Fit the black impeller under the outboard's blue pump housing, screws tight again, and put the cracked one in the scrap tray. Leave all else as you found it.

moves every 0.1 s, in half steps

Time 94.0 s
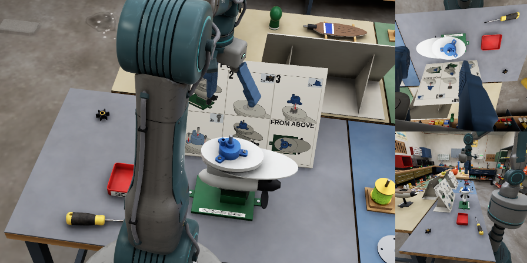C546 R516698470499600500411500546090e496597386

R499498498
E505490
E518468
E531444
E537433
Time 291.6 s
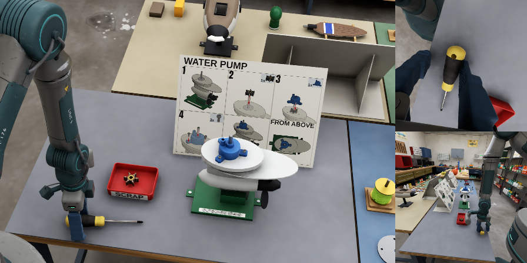C546 R433794448500600500497500600060e431635442

R500498498500500500460
R500498500500500500460
R500498500500500500460
R498498498500500500464
hold
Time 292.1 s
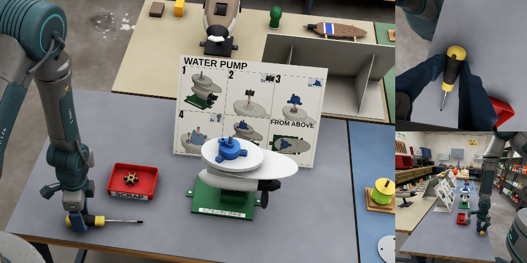C546 R433794448500600500497500600032e431635442

hold
hold
R500476498
R502450498
R508424496498504502500
R520408491492510506500
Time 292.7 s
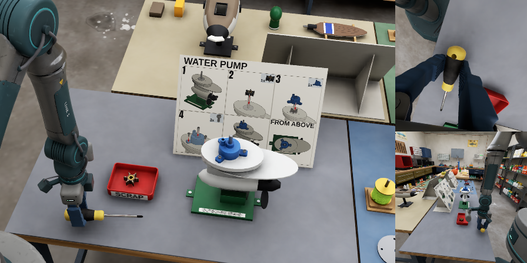C546 R433785448500600499498501600032e429626435

R546412483485524520500
R570422476484540534500
R583432477491550553500
R584436477502554566500
R582438481519554574500
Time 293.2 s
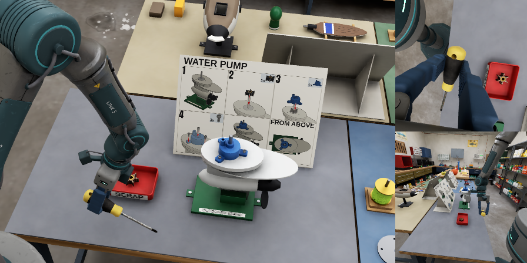C546 R451764443461592499531514594032e447620414

R580438486535554574500
R579438488549550572500
R578440491561548567500
R569452494568546561500
R558466496571544557500
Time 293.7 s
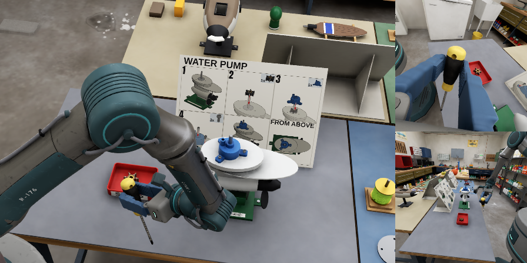C546 R472748441428539557564504577032e479638391

R537494500565540551500
R517522503554534544500
R503530503538524532500
R498524502530514507500
R493516500511506509500
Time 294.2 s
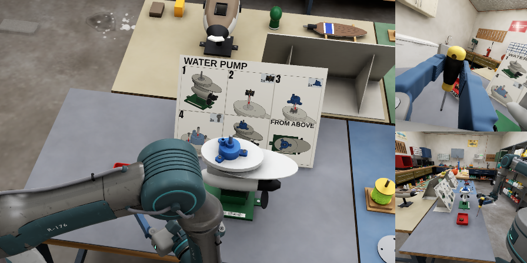C546 R478751441442485580581499558032e496669385

R494514501
R494512501
R494512501500500500500
hold
hold
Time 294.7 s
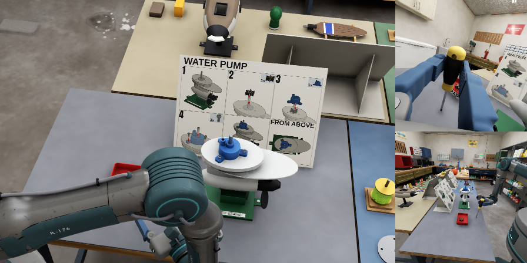C546 R478754441443482581582500557032e497673385

R496504502
hold
R494504501498500499500
R494506501487500491500
R494508501472500480500
R496512499459500471500
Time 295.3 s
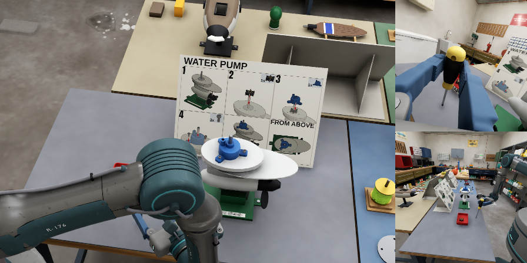C546 R478755442443497582582500557033e495667385

R497514498453500466500
R498514499450498460500
R498514499444498461500
R500516497443500460500
R501516496441500459500
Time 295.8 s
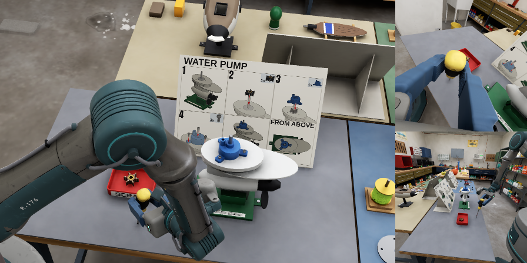C546 R478757442451553570582501557031e480638387

R503516492441498459500
R503516492443498459500
R504514491445500460500
R505512489447500461500
R504510491453500463500
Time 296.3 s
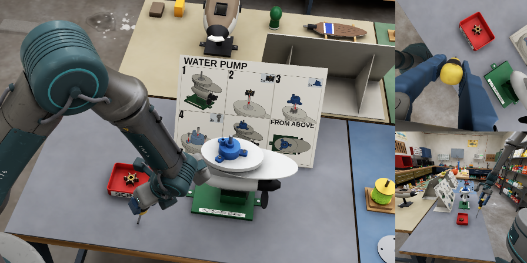C546 R479760439475591533582502557031e458619396

R506506492461500468500
R503504495474500477500
hold
hold
hold
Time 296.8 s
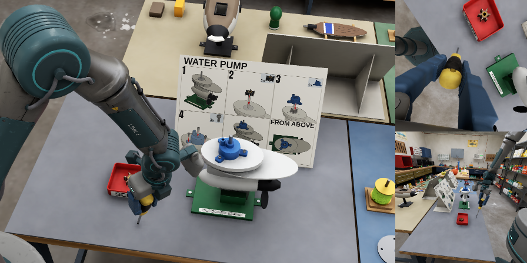C546 R480760438485597519582501558031e450615400

R501480498
R501456498
R503426502502488497500
R510408507503468495500
R527404518506440489500
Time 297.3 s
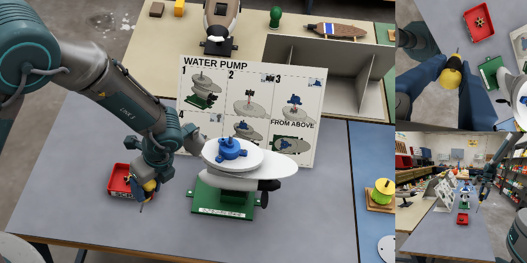C546 R482744440487597518571496570031e442609395

R538410526509414484500
R545416532511398483500
R548416533510392481500
R549416531509392481500
R547416532506392481500
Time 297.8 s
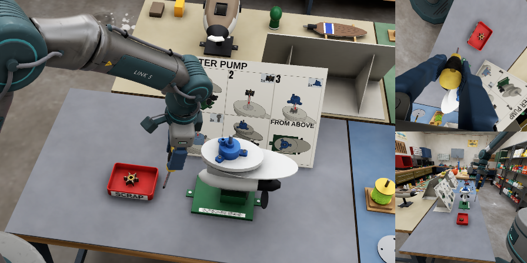C546 R495721448488598515479483596031e437606393

R548418532504392482500
R550418532502392482500
R551416532501392482500
R550416532498390485500
R549416531497392485500
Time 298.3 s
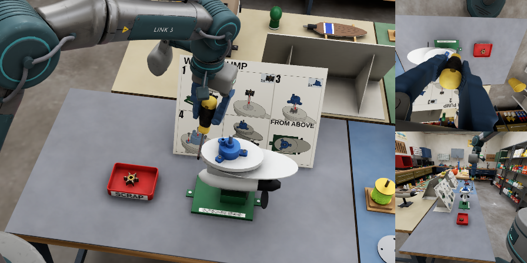C546 R510698457494600506405492529031e440609398

R548424529494400487500
R538456525494420489500
R526494517494442490500
R513526510497468494500
R502536502
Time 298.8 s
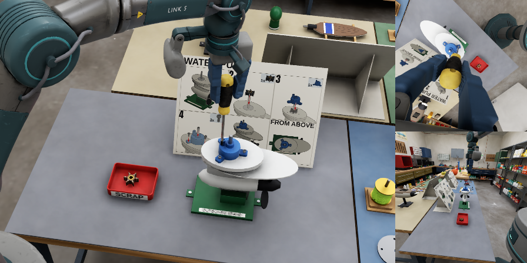C546 R518695463500600499403500474031e445614404

R497526497
hold
hold
hold
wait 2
R496496501
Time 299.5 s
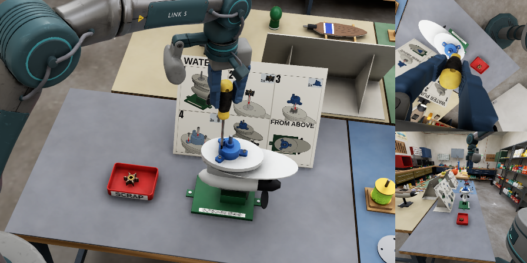C546 R518697462500600500403500474031e445614404

hold
hold
hold
R493506494500452500500
R491516485500404500500
R494520482500390500500
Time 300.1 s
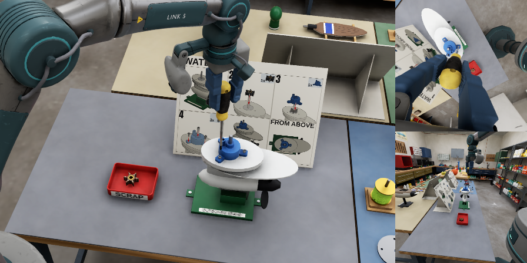C546 R517699461500600500418500442031e445614403

R500516483500390500500
R506514483500388500500
R510510485498388501500
R508506491497390499500
R509502491500396498500
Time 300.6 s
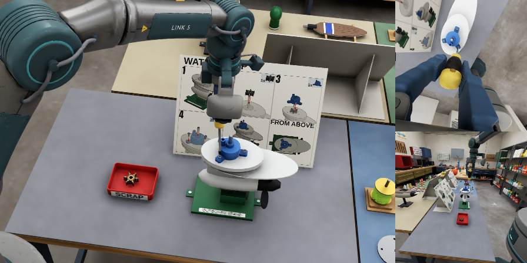C546 R520703458500600500510500400031e447614403

R505500494500436498500
R503498497500478500500
hold
hold
R496506498
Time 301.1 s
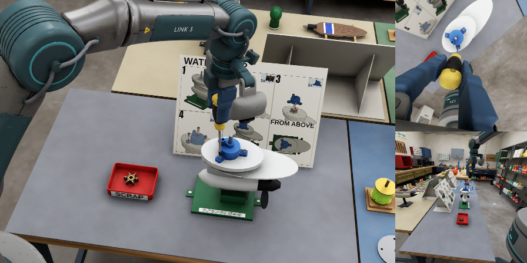C546 R521704457500600500538500408031e447615403

R494516500501508498500
R488514502501548498500
R486504503502592501500
R484504506502614500500
R486504512500618500500
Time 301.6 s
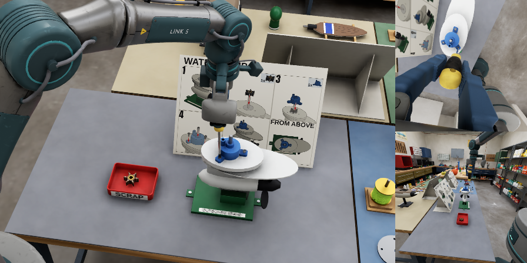C546 R519706458500600501481501402031e446614403

R487504515500618500500
R490504517500618500500
R496504515501618502500
R500504516502618501500
R500504513503618499500
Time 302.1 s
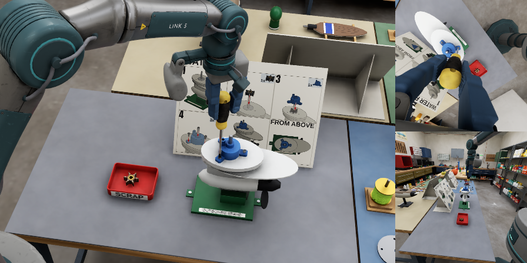C546 R518706463500600499404500473031e447616406

R503504511502618499500
R508504510502620500500
R512504508502620502500
R511504506502618499500
R511504502502618499500
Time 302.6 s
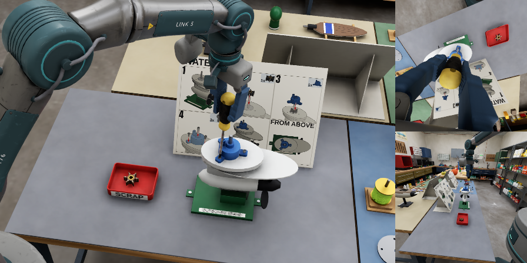C546 R521706466500600500434500575031e449618408

R511504499501618498500
R515504494502618501500
R513504489502618501500
R511504487502618500500
R505504483502618498500
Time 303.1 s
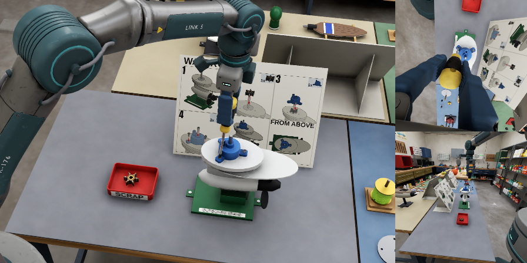C546 R525706464499600500538500592031e453620408

R501504482501618497500
R498504484499618498500
R496504483500618500500
R494504483500620500500
R486504483501620498500
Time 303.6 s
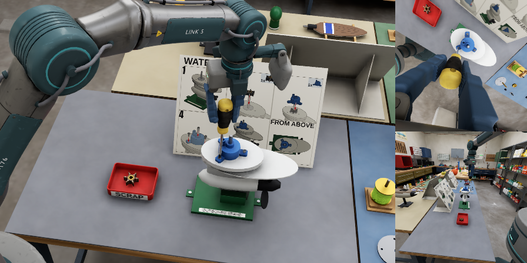C546 R526706460500600500600500506031e452618405

R483504487500618498500
R484504488500610500500
R487504494500568500500
R493504497500524500500
hold
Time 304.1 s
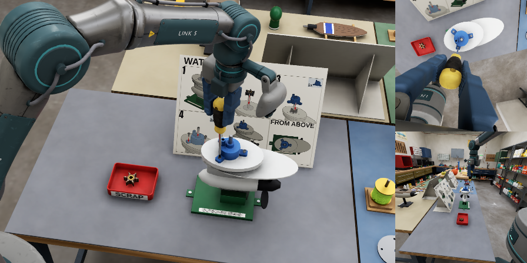C546 R523706457500600500577500437031e449616403

hold
R496494498
R497486500500492500500
R501484504499452498500
R505490509499410498500
